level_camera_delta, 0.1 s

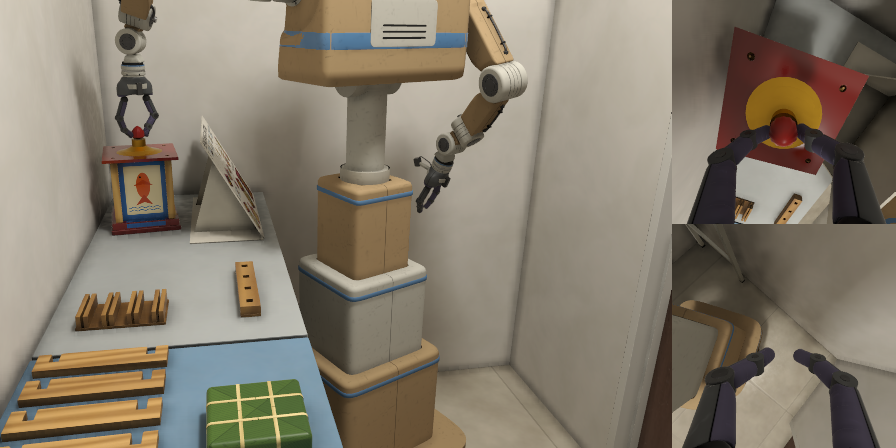R 282 550 1789, -23 91 34, 64 -12 76, 21, tips 0 -19 146, 0 19 147. L -528 303 1622, -1 100 1, 78 0 63, 24, tips 0 20 146, 0 -20 146. Base. Camera 1341, 1 32 95, 100 -2 0

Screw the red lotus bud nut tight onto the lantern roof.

R500500500500500500499i500500500 L500500499500466500502t500502500i500498500
